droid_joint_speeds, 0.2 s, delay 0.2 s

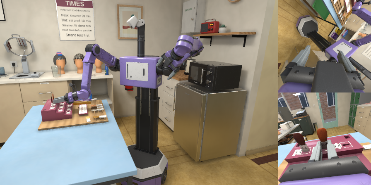R joints 125 6 -1 108 -111 -82 10, 586 -430 107, 65 -73 -18, -75 -67 0, 21. L joints 150 47 26 74 44 -143 49, 450 324 357, -39 -58 -72, -19 -71 67, 94. Torso joints 742. Base. Camera 1437 611 516, -88 -40 -27, -41 91 1

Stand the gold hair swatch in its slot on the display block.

[-0.01, 0.00, 0.00, -0.01, 0.00, 0.00, 0.00, 0.65, 0.00, 0.00, 0.00, 0.00, 0.00, 0.00, 0.00, 0.00, 0.000, 0.000, 0.000, 0.00]
